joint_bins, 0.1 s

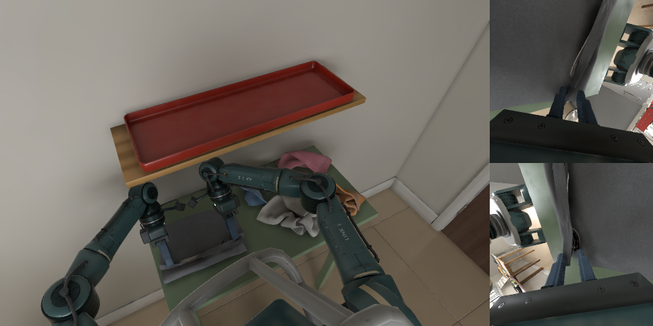R joints 91 16 -99 62 -58 108 -42, 449 -99 45, -61 0 -79, 79 1 -61, 23. L joints 88 13 -99 55 120 -110 -46, 464 100 29, -62 0 -79, -79 0 62, 21. Torso joints 254. Base. Camera 53 44 836, 60 -29 -75, -44 -90 -1

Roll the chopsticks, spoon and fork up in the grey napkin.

129 126 128 125 127 128 128 69 129 128 129 127 127 129 127 69 128 128 128 128
